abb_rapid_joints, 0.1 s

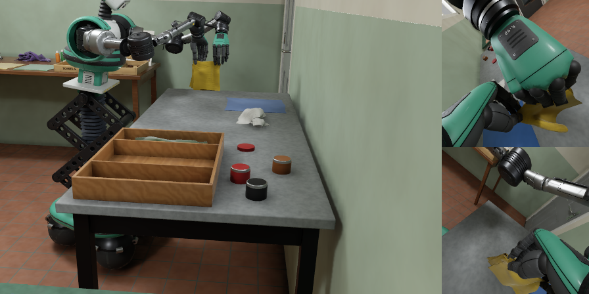R joints 95 33 -70 93 106 -76 -31, 485 -1 1041, 0 -1 -100, 0 100 -1, 0, tips 14 37 126, 22 51 126, 2 50 126, -13 48 122, -27 49 109. L joints 86 11 -46 60 84 -93 -47, 586 0 1041, 0 0 -100, -1 100 0, 0, tips 15 -40 124, 21 -54 126, 5 -54 126, -12 -47 122, -28 -49 109. Torso joints 226. Base. Camera 756 -2128 1325, -6 95 -32, 100 7 3
T_ROB_R: MoveAbsJ [95.0,32.8,-70.5,92.6,106.1,-76.1,-30.6], vmax, fine, tool0;
T_ROB_R: g_MoveTo 0.0;
T_ROB_R: Set_thumb [13.8,36.8,125.6];
T_ROB_R: Set_index [21.8,51.1,125.6];
T_ROB_R: Set_middle [1.9,50.0,126.3];
T_ROB_R: Set_ring [-12.6,47.8,122.0];
T_ROB_R: Set_little [-27.2,49.1,109.3];
T_ROB_L: MoveAbsJ [86.2,11.0,-46.1,59.5,84.4,-93.1,-46.7], vmax, fine, tool0;
T_ROB_L: g_MoveTo 0.0;
T_ROB_L: Set_thumb [15.2,-40.2,124.4];
T_ROB_L: Set_index [21.3,-54.3,126.1];
T_ROB_L: Set_middle [4.6,-53.8,125.8];
T_ROB_L: Set_ring [-12.2,-47.3,121.5];
T_ROB_L: Set_little [-27.7,-49.2,109.3];
Set_torso [226.4];
Set_base [0.0,0.0,0.0];

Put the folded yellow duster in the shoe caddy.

T_ROB_R: MoveAbsJ [97.3,32.2,-70.5,91.4,107.8,-77.3,-30.1], vmax, fine, tool0;
T_ROB_R: Set_thumb [19.3,75.2,106.8];
T_ROB_R: Set_index [19.0,32.9,117.0];
T_ROB_R: Set_middle [4.8,39.0,120.3];
T_ROB_R: Set_ring [-12.3,46.7,121.5];
T_ROB_R: Set_little [-27.1,49.6,109.3];
T_ROB_L: MoveAbsJ [88.6,10.0,-45.5,57.4,84.8,-94.5,-46.5], vmax, fine, tool0;
T_ROB_L: Set_thumb [18.9,-73.1,107.5];
T_ROB_L: Set_index [19.4,-35.1,117.3];
T_ROB_L: Set_middle [4.9,-43.0,120.3];
T_ROB_L: Set_ring [-12.2,-47.2,121.5];
T_ROB_L: Set_little [-27.7,-49.7,109.3];
